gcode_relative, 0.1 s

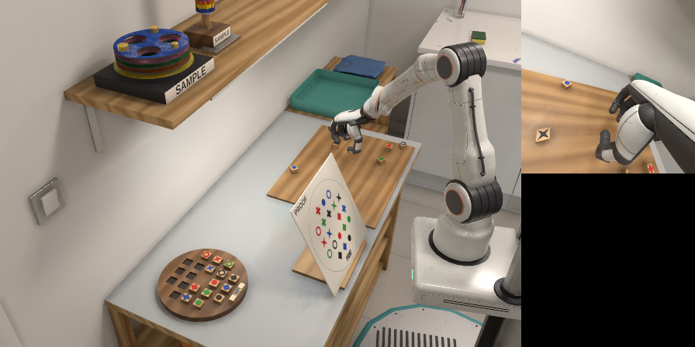R 434 -472 869, 1 0 -100, 73 -69 1, 27, tips 23 33 155, 23 101 156, 9 62 105, -14 58 93, -31 55 84. Base. Camera 368 1173 1971, 18 -78 -60, -98 -22 -2

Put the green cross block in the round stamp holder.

G91 G1 X-23.6 Y-13.2 Z-6.9 A0.0 B-0.1 C-0.9 S26.9
